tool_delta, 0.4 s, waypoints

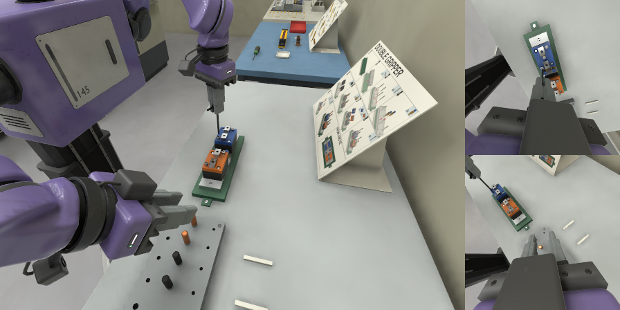R -82 284 188, 48 71 51, 72 1 -69, 26. L -42 293 501, 1 100 1, 72 0 -69, 4. Base. Camera 471, 0 68 73, 100 0 0

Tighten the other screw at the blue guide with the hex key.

R500500500 L499499506500500500496 B500500500
